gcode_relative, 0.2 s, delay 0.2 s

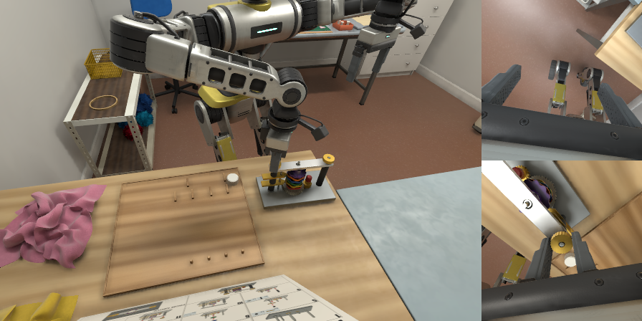R 427 -187 127, 0 0 -100, 64 -77 0, 29. L 362 178 256, 0 0 -100, 0 -100 0, 110. Base. Camera 741 -510 571, -59 40 -71, 54 84 2

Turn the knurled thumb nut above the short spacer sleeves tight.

T1 G91 G1 X0.0 Y0.0 Z0.0 A0.0 B0.0 C-19.0 S0.0
